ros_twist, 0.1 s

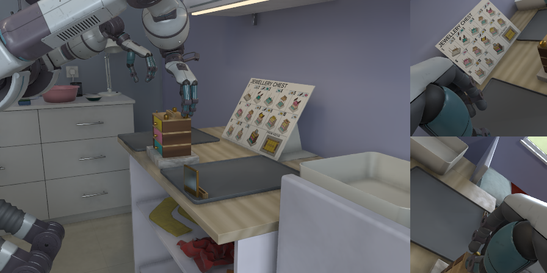R 651 20 188, -3 -5 -100, 22 -97 4, 8, tips 28 45 153, 34 71 154, 8 76 154. L 501 412 270, 5 -1 -100, -97 23 -5, 28, tips 22 -34 153, 34 -83 155, 9 -82 154. Base. Camera 529 -1208 388, 15 96 -23, 99 -15 0

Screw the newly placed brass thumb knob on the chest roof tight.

right_twist: {linear: {x: -0.004, y: -0.001, z: -0.002}, angular: {x: 0.05, y: -0.03, z: 1.57}}
right_gripper: {position: 0.019}
right_thumb: {thumb_x: -0.019, thumb_y: -0.035, thumb_z: 0.000}
right_index: {index_x: 0.004, index_y: 0.035, index_z: 0.001}
right_middle: {middle_x: 0.005, middle_y: 0.010, middle_z: 0.000}
left_twist: {linear: {x: 0.000, y: 0.000, z: 0.000}, angular: {x: 0.00, y: 0.00, z: 0.00}}
left_gripper: {position: 0.028}
left_thumb: {thumb_x: 0.000, thumb_y: 0.000, thumb_z: 0.000}
left_index: {index_x: 0.000, index_y: 0.000, index_z: 0.000}
left_middle: {middle_x: 0.000, middle_y: 0.000, middle_z: 0.000}
cmd_vel: {linear: {x: 0.000, y: 0.000}, angular: {z: 0.00}}
